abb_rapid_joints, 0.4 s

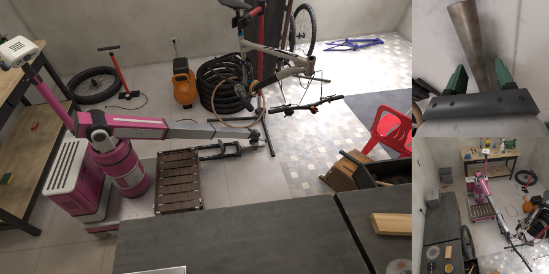R joints -21 57 370 366 0 -55 24, 941 384 35, 3 1 -100, -5 -100 -1, 56. Camera 519 -916 1775, -1 65 -76, 99 -10 -9
MoveAbsJ [-21.0,56.7,370.3,366.2,-0.1,-55.0,23.8], vmax, fine, tool0;
g_MoveTo 56.0;

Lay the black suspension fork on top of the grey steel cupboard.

MoveAbsJ [-21.0,56.3,373.9,369.9,-0.1,-54.6,23.8], vmax, fine, tool0;
